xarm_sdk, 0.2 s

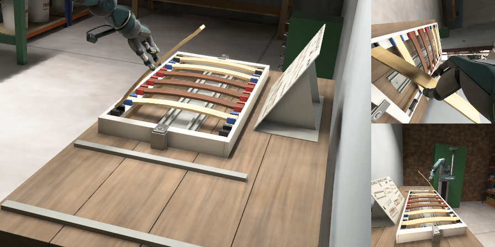R 656 -495 207, 0 -59 -81, 100 0 0, 20, tips 16 22 124, 16 69 125, 7 45 62. Base. Camera -680 -944 649, 89 23 -40, 28 -96 7
arm.set_servo_cartesian([656.4, -494.7, 206.8, -179.8, 36.4, 90.0])
arm.set_gripper_position(179)
arm.move_thumb(15.5, 22.2, 124.1)
arm.move_index(15.6, 69.5, 125.4)
arm.move_middle(6.7, 45.1, 62.5)
base.move(0.0, 0.0, 0.0)

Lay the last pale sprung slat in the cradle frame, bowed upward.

arm.set_servo_cartesian([656.3, -496.2, 190.7, -179.7, 36.4, 89.9])
arm.set_gripper_position(45)
arm.move_thumb(16.0, 37.3, 121.2)
arm.move_index(17.2, 54.5, 122.0)
arm.move_middle(6.8, 45.2, 62.4)
base.move(-0.1, 0.0, 0.0)
